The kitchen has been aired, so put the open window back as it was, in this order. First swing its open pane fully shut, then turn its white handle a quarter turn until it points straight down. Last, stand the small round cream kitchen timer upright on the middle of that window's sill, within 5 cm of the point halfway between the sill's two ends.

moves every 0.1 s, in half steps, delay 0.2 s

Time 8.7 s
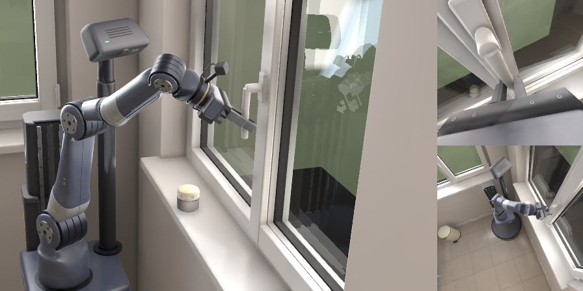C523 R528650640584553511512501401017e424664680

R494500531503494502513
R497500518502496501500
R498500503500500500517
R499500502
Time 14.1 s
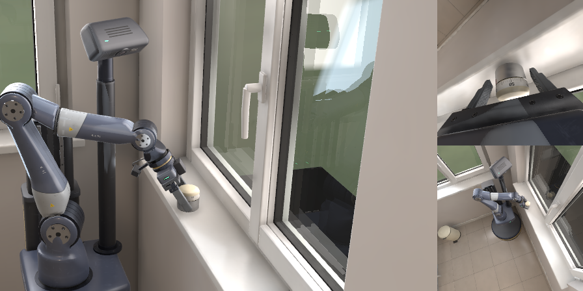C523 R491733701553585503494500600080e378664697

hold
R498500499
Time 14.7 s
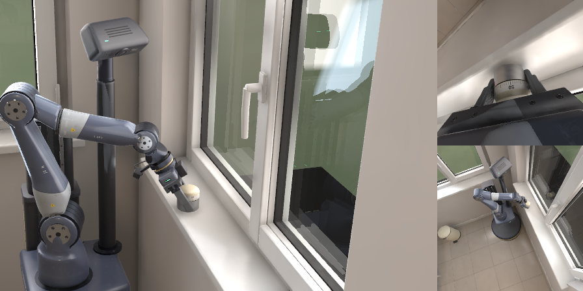C523 R492734701553584503494500600062e379663697

R504468485500506500500
R518460458500512500500
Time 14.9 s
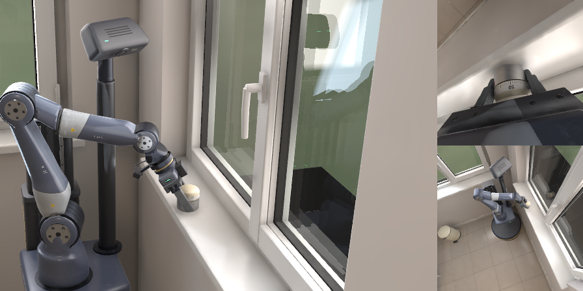C523 R492734701553585503495500600062e379663697

R528466431500520500500
R535480413500524500500
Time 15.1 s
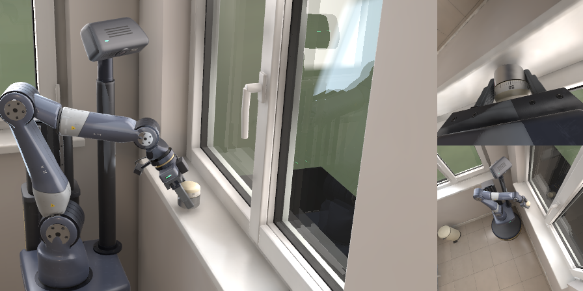C523 R493731700553585502497500600062e379663697

R539490404500524497500
R540498402498522499500
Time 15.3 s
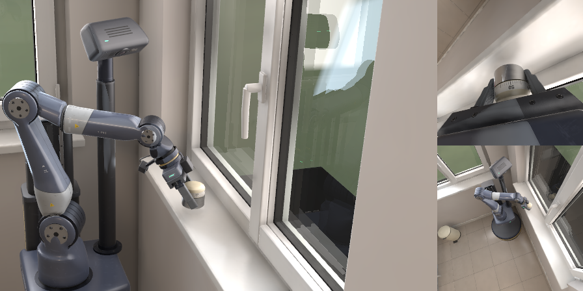C523 R497727690553585497506500600062e382662699

R540502402498520499500
R540506402498518499500
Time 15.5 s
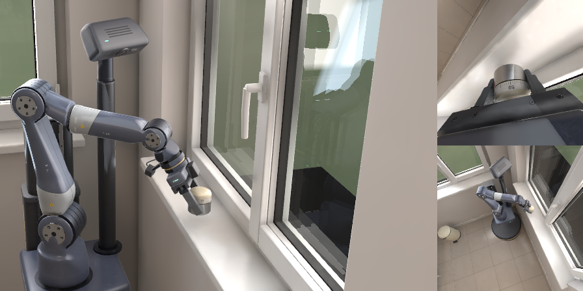C523 R501726680553585493515500599062e388661700

R540506402498518499500
R537508410500514500500
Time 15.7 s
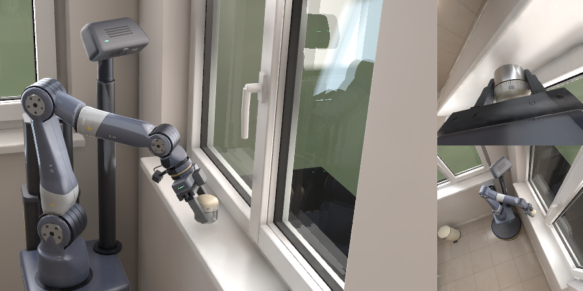C523 R506727669552585489522500598062e395660700

R534510417500508500500
R525510441498504499500
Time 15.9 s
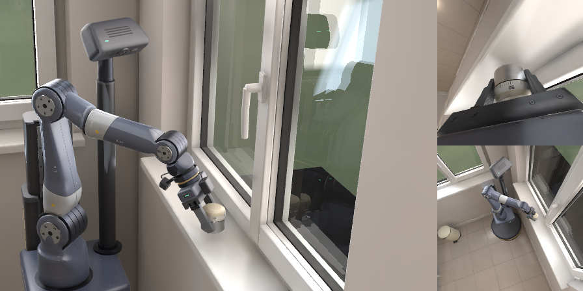C523 R511727659551585485528500596062e402660698

R515510464
R506506482
